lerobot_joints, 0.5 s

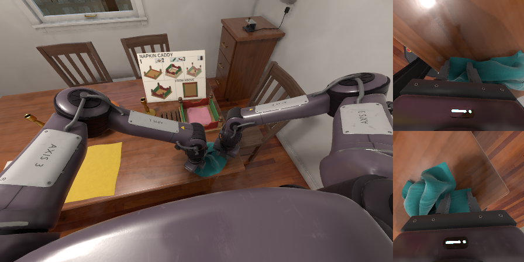R joints 88 48 -124 113 -57 -14 10, 369 -208 14, 0 1 -100, -63 -78 0, 40. L joints 87 -4 -121 95 -60 -6 51, 340 -58 13, 1 -1 -100, 69 -73 1, 40. Torso joints 717. Base. Head -12 56. Camera 125 -17 666, 55 -11 -83, -21 -98 0
{"right_j1.pos": 88.1, "right_j2.pos": 48.1, "right_j3.pos": -123.6, "right_j4.pos": 113.2, "right_j5.pos": -57.5, "right_j6.pos": -14.1, "right_j7.pos": 10.2, "right_grip.pos": 36, "left_j1.pos": 87.1, "left_j2.pos": -3.6, "left_j3.pos": -120.6, "left_j4.pos": 94.6, "left_j5.pos": -59.6, "left_j6.pos": -6.0, "left_j7.pos": 51.0, "left_grip.pos": 37, "t1.pos": 717.0, "forward.pos": 0.0, "left.pos": 0.0, "turn_left.pos": 0.0, "pan.pos": -11.9, "tilt.pos": 55.9}

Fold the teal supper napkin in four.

{"right_j1.pos": 87.9, "right_j2.pos": 47.8, "right_j3.pos": -123.6, "right_j4.pos": 112.8, "right_j5.pos": -57.4, "right_j6.pos": -14.2, "right_j7.pos": 10.2, "right_grip.pos": 32, "left_j1.pos": 86.8, "left_j2.pos": -4.0, "left_j3.pos": -120.8, "left_j4.pos": 93.9, "left_j5.pos": -59.8, "left_j6.pos": -5.5, "left_j7.pos": 50.7, "left_grip.pos": 31, "t1.pos": 716.6, "forward.pos": 0.0, "left.pos": 0.0, "turn_left.pos": 0.0, "pan.pos": -11.9, "tilt.pos": 55.9}
